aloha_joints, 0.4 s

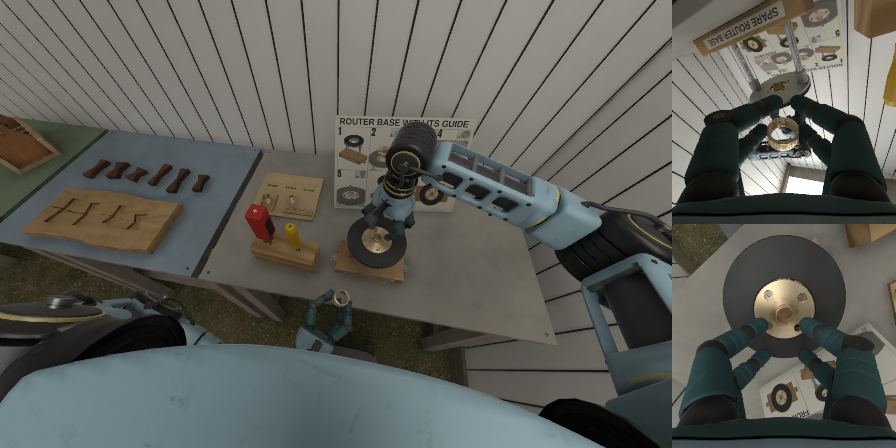R joints 71 27 -76 104 -105 98 -164, 427 -52 196, 0 1 -100, 54 84 1, 29, tips 19 -23 131, 19 23 131, -19 23 131, -19 -23 131. L joints 16 34 -112 104 -94 -90 3, 256 36 101, 94 -33 12, 28 90 33, 6, tips 18 14 128, 19 -9 127, -19 -25 131, -19 23 131. Torso joints 815. Base. Head 10 57. Camera 122 13 652, 53 9 -84, 17 -98 0
[0.280, 0.591, -1.959, 1.820, -1.643, -1.577, 0.053, 0.06, 0.018, 0.014, 0.128, 0.019, -0.009, 0.127, -0.019, -0.025, 0.131, -0.019, 0.023, 0.131, 1.245, 0.473, -1.329, 1.818, -1.827, 1.715, -2.857, 0.26, 0.019, -0.023, 0.131, 0.019, 0.023, 0.131, -0.019, 0.023, 0.131, -0.019, -0.023, 0.131, 0.815, 0.000, 0.000, 0.000, 0.176, 0.996]

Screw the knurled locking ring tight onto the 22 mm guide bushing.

[0.286, 0.369, -1.755, 1.726, -1.394, -1.487, 0.257, 0.06, 0.018, 0.014, 0.129, 0.019, -0.009, 0.127, -0.019, -0.010, 0.127, -0.019, 0.009, 0.127, 1.249, 0.472, -1.334, 1.819, -1.830, 1.714, -2.859, 0.26, 0.019, -0.023, 0.131, 0.019, 0.023, 0.131, -0.019, 0.023, 0.131, -0.019, -0.023, 0.131, 0.815, 0.000, 0.000, 0.000, 0.174, 0.995]
